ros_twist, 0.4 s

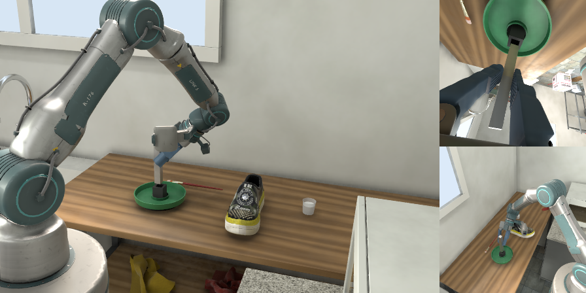R 558 29 147, -12 67 -74, -98 -17 0, 19. Base. Camera -512 -687 692, 84 41 -36, 44 -90 3

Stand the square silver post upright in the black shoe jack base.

twist: {linear: {x: 0.005, y: -0.007, z: -0.021}, angular: {x: 0.01, y: -0.02, z: 0.07}}
gripper: {position: 0.000}
cmd_vel: {linear: {x: 0.000, y: 0.000}, angular: {z: 0.000}}
